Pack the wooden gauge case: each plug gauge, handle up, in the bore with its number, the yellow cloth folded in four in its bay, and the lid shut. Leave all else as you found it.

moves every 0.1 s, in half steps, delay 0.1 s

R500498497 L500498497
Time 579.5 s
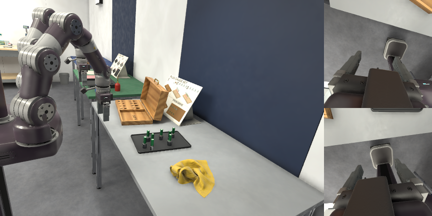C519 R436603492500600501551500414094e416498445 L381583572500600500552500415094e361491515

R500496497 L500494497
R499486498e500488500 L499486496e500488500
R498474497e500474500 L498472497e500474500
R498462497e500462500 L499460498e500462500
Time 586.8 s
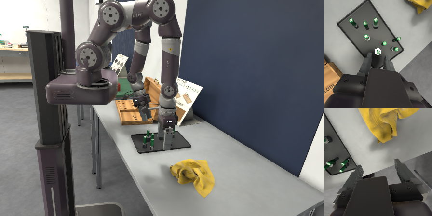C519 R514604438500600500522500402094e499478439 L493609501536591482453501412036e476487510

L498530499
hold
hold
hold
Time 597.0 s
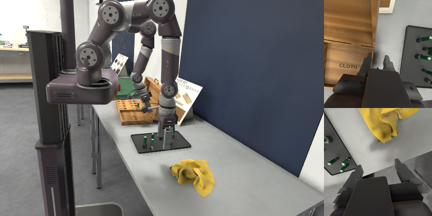C519 R514603438500600500522500402094e499478439 L496612550540591512527501404036e482492544

L553502373498508499500
L552504375498506499500
L551504379498506499500
L544508396498506499500
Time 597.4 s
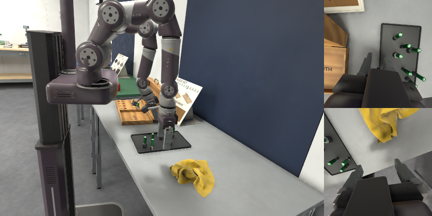C519 R514603438500600500522500402094e499478439 L507613524541591511523501403036e482492517

L530516426497506500500
L516518457
L507510483
L500502497
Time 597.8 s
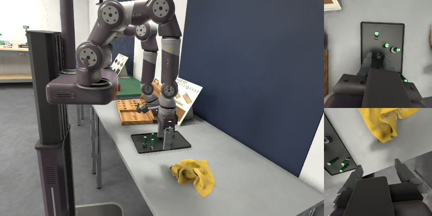C519 R514603438500600500522500402094e499478439 L514616507541591509520501402036e482495506

hold
hold
hold
hold
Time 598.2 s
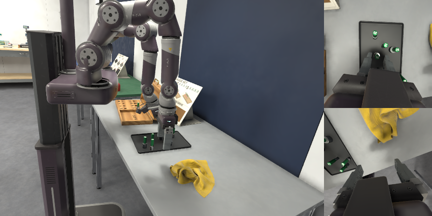C519 R514603438500600500522500402094e499478439 L514617507541591508519500402036e482496505

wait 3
L498498503
hold
L498500503
hold
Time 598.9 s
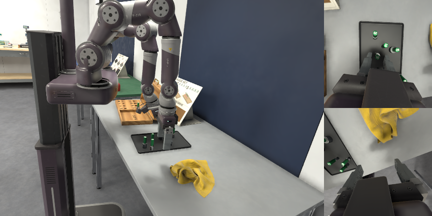C519 R514603438500600500522500402094e499478439 L514617507541591508519500402036e482495506

hold
L497522500
L497544500
L496552499
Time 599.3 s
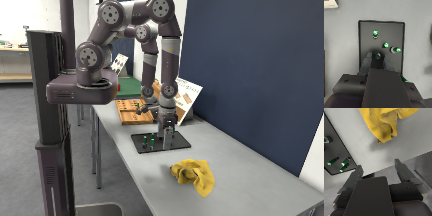C519 R513603438500600500522500402094e499478439 L514620507541591508519500402036e482497505

L496544499501500498464
L494526501
L496508502
hold
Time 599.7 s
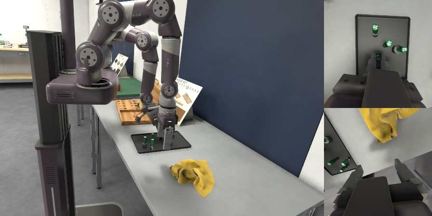C519 R514603438500600500522500402094e499478439 L514627507542590509520501402015e484506504

L496504502499500502500
hold
L496500502
L496478502
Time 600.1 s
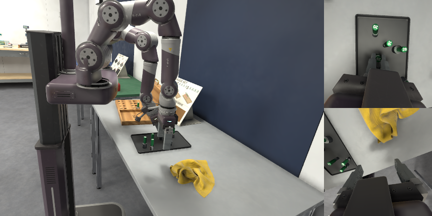C519 R514603438500600500522500402094e499478439 L514627507542590508520500402015e484506504

L498448503
L498412506
L491394516500498500500
L476416554500490500500
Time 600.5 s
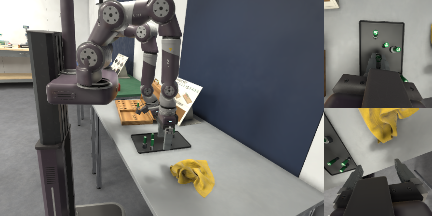C519 R514603438500600500522500402094e499478439 L513615507542591508519500402015e482497505

L461452593500482500500
L453480616500478500500
Re498500499 L451492622503476500500e512492580
L450498624503476500500
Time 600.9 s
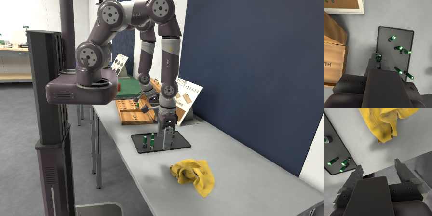C519 R514603438500600500522500402094e499478439 L506606526540591513531499405015e479484518

L448496622500474500500
L446496621500474500500
L446496621503476500500
L447498620503476500500
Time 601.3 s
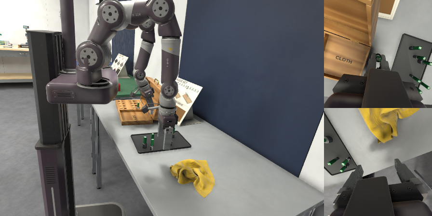C519 R514603438500600500522500402094e498478439 L495606552537591519547499412015e480484538

L448498622502476501500
L448496622502476501500
L449496621503476500500
L447496620501476498500
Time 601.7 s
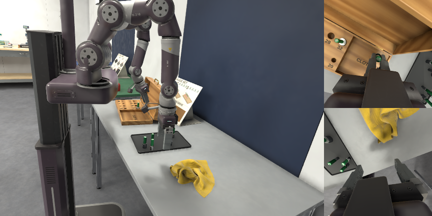C519 R514603438500600500522500402094e498478439 L485606577534591525561500421015e472484563

L447496620500476500500
L449496621502474501500
L449496621502474501500
L449496621502476501500
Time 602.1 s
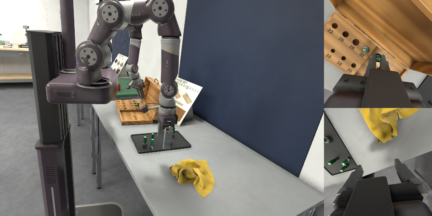C519 R513603438500600500522500402094e498478439 L475606602529591530574499432015e458484581

L449496621502476501500
L447498620502476501500
L451502615503478500500
L459524589503482500500
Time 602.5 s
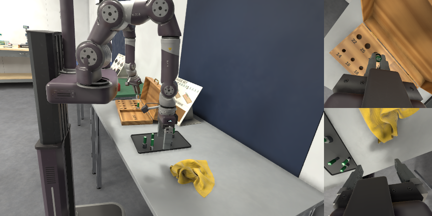C519 R513603438500600500522500402094e498478439 L465606628523591535584499445015e446485592

L473548559502486501500
L485556528
L494548508
L497526500
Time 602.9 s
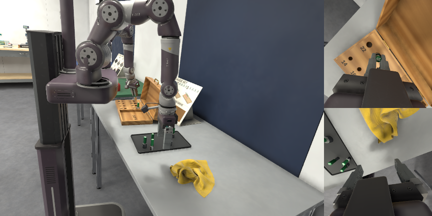C519 R514603438500600500522500402094e499478439 L460616639520591536588500452015e442495600

hold
hold
L498496496
hold
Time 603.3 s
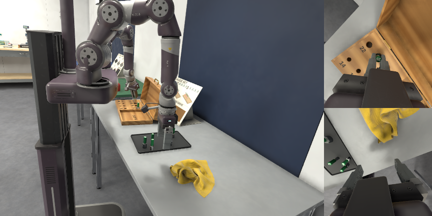C519 R513603438500600500522500402094e499478439 L460618639520591537588500452015e443499601

hold
hold
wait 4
L499496494
hold
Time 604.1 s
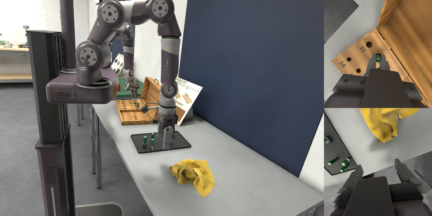C519 R513603438500600500522500402094e498478439 L460618639520591537588500452015e443499601

hold
hold
L500500497
L502504497
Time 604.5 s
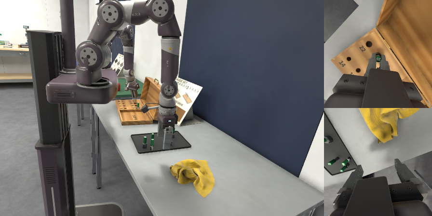C519 R513603438500600500522500402094e499478439 L460618638520591537588500452015e443498600

L505506496
L505506496
L502506497
L500508497
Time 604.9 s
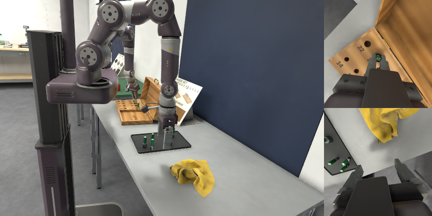C519 R514603438500600500522500402094e499478439 L461620638520591537588500452015e444500601

L498508499
L498508499
L500510497
L500510497
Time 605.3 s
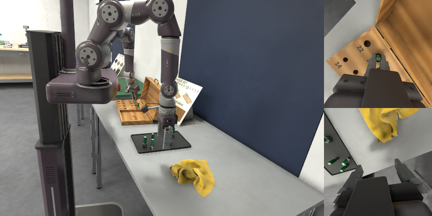C519 R513603438500600500522500402094e499478439 L461622638520591537588500452015e444502601

L500508497501500498500
L500508497
L500508497
L500508497
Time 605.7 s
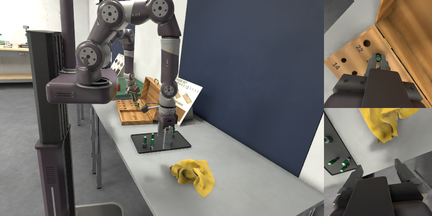C519 R513603438500600500522500402094e499478439 L461625638520591537588500452015e444505602

L500506497
hold
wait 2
L498498499500500500500
hold
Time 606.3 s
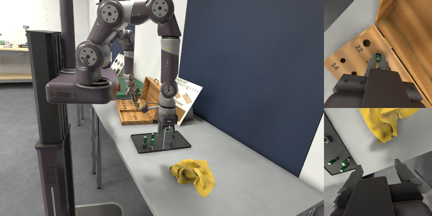C519 R513603438500600500522500402094e499478439 L461626638520590538588500452015e444506602

hold
hold
hold
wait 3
L498498499500500500515
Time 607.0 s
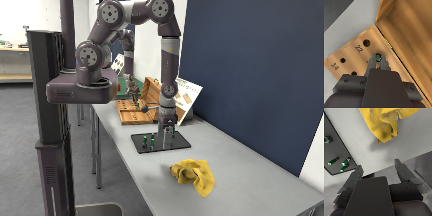C519 R514603438500600500522500402094e499478439 L461626638520590538588500452015e444506602

hold
hold
hold
L498496496500500500503
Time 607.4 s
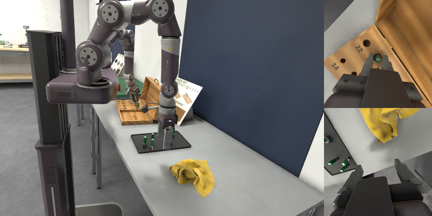C519 R513603438500600500522500402094e499478439 L461626638520590538588500452030e444506602

L500478497
L502454497498500499503
L506434477498504499500
L513426450500508500500
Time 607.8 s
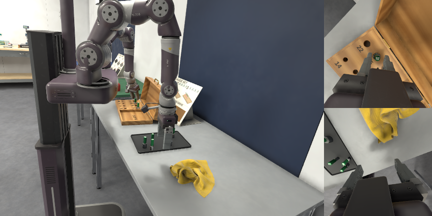C519 R513603438500600500522500402094e499478439 L462620637521591537588500452036e444502601

L522446417500510500500
L530476391500514500500
L535496378500516500500
L538500377500516500500
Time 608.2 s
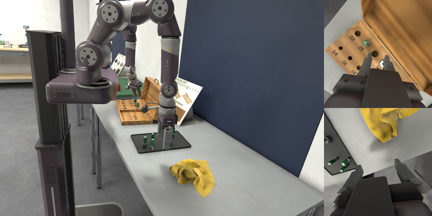C519 R513603438500600500522500402094e499478439 L467611619523590536583500445036e448490593

L539502378500518500500
L542502378498518499500
L544500379498518499500
L547500381498518499500
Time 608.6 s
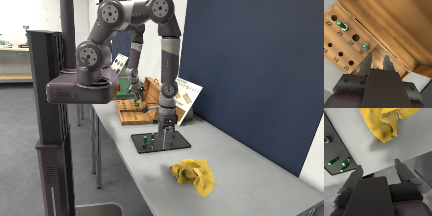C519 R514603438500600500522500402094e499478439 L476611594527590533576500435036e462490580

L551500382500518500500
L555500384500520500500
L558500387498520499500
L561502389497520500500
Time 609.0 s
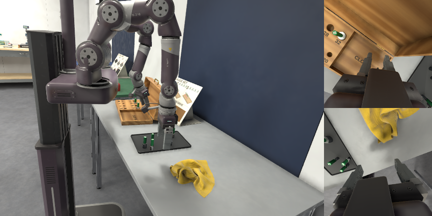C519 R514603438500600500522500402094e498478439 L487611570531590530567501426036e476490559

L567502391497520500500
L572502394498520499500
L577504398498520499500
L578504401498520499500
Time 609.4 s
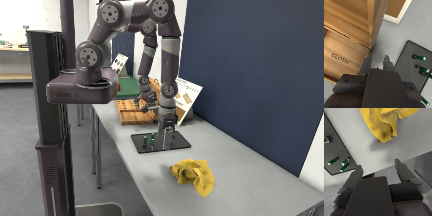C519 R514603438500600500522500402094e498478439 L502612547535590525557501418036e483490535

L582504404498520499500
L586506406497520500500
L587506412497520500500
L582508418498518499500
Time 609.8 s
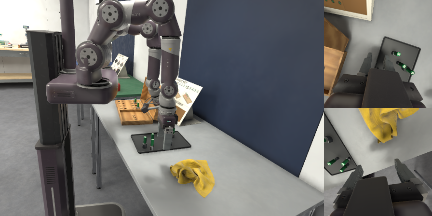C519 R514603438500600500522500402094e498478439 L520613527538591519545501411036e486492520

L563514439498514499500
L540522460500510500500
L519516479
L506506492498502499500
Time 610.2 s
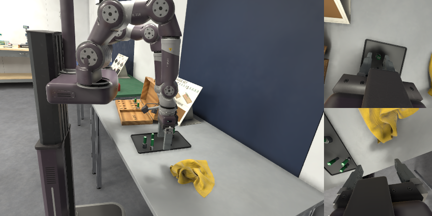C519 R514603438500600500522500402094e498478439 L532617516539591517537501407036e489497513

hold
hold
hold
hold
hold
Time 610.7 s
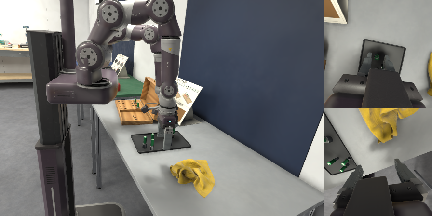C519 R514603438500600500522500402094e498478439 L532617515539591516537500407036e490498512

hold
L498498503
L497500505
L497500505
L498498503
hold
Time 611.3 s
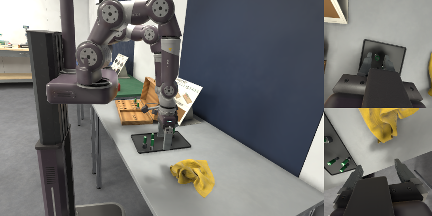C519 R514603438500600500522500402094e498478439 L532617516539591516536500407036e490498513

hold
L497522500
L496546499
L493554500
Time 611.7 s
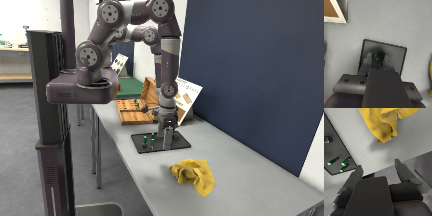C519 R513603438500600500522500402094e498478439 L532620516539591516537500407036e490500512

L493546500500502500464
L496528499
hold
hold
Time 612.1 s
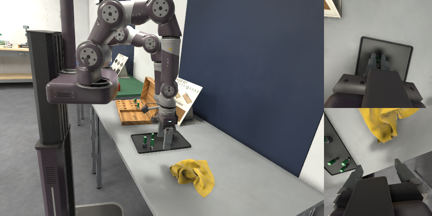C519 R514603438500600500522500402094e498478439 L532628516540590516536500407015e492508512

hold
hold
L496498499
L496474499
L496442502
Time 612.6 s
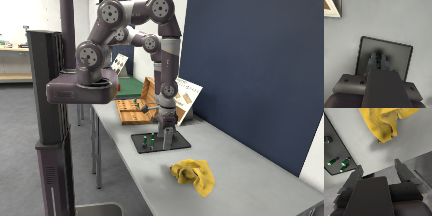C519 R514603438500600500522500402094e499478439 L531628515539591516536500407015e491509512

L491406509500498500500
L479392519
L451418549500496500500
L424458581
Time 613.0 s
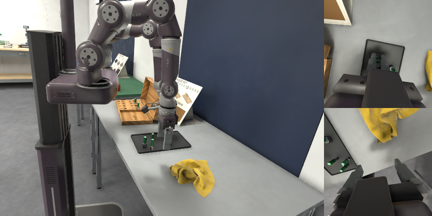C519 R514603438500600500522500402094e498478439 L529609518540590515536500407015e488492514

L409486597500494500500
L404494601500492500500
L402498600502492501500
L401498599502494501500
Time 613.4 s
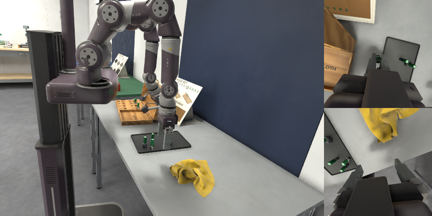C519 R514603438500600500522500402094e498478439 L511606538539591516540499408015e481485526

L401498599502494501500
L402498597500494500500e474504609
L402498597500494500500e464506621
L404498598502492501500e446506628
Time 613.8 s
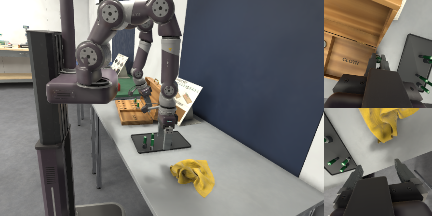C519 R514603438500600500522500402094e499478439 L491606558538591517543499410015e476485547

Re500500500 L404498598502492501500e425506633
L405496597503494500500
L403496596502494501500
L405496597502492501500
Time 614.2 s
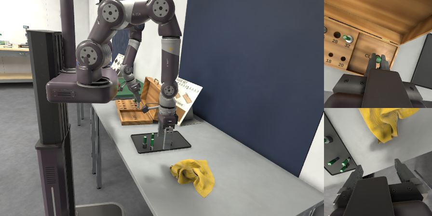C519 R514603438500600500522500402094e499478439 L471606579538591519547499412015e461486575

L405498597500492500500
L407502594502494501500
L423524578502496501500
L444548556502496501500
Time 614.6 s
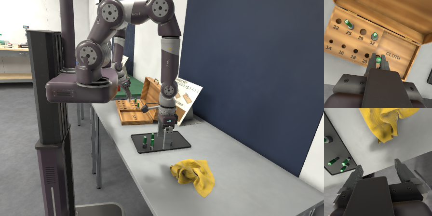C519 R513603438500600500522500402094e499478439 L452606599537590521550500414015e434485592

L469558530
L489552509
L497530500
hold
